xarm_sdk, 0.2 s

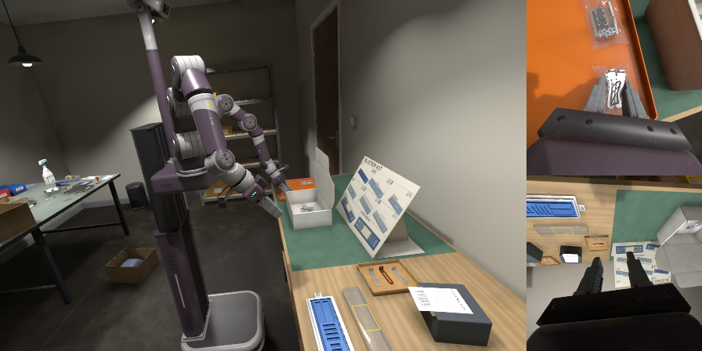R 350 -440 275, 60 16 -79, -25 97 0, 44. L 470 258 27, 54 -25 -81, -42 -91 0, 31. Base. Camera 332 -1122 618, 0 95 -32, 99 -3 -11
right.set_servo_cartesian([350.4, -439.8, 274.8, 179.9, 38.0, -165.5])
right.set_gripper_position(394)
left.set_servo_cartesian([470.3, 258.2, 27.3, -179.9, -36.3, -24.7])
left.set_gripper_position(283)
base.move(0.0, 0.0, 0.0)

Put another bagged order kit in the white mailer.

right.set_servo_cartesian([350.4, -439.9, 274.7, 179.9, 38.0, -165.5])
left.set_servo_cartesian([471.3, 257.8, 34.4, -179.9, -36.3, -24.8])
left.set_gripper_position(195)
base.move(0.0, 0.1, 0.0)
